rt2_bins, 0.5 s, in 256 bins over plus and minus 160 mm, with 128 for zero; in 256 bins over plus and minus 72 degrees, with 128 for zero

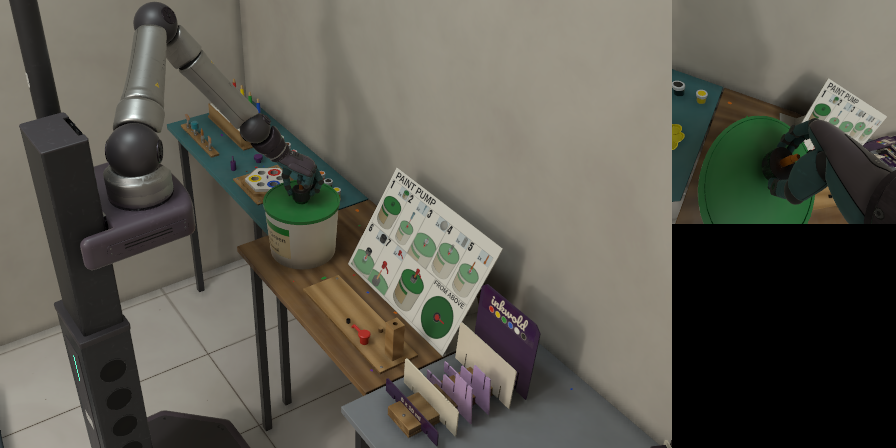R 537 117 200, 1 1 -100, 89 -45 0, 41, tips 15 17 124, 24 73 125, 6 73 125, -10 43 56, -22 42 51. Base. Camera -456 -1517 1439, 46 68 -58, 83 -56 0

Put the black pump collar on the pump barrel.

0 128 128 127 128 128 25 186 128 128 128 128 128 128 128 128 128 128 128 128 128 128 128 128 128 128
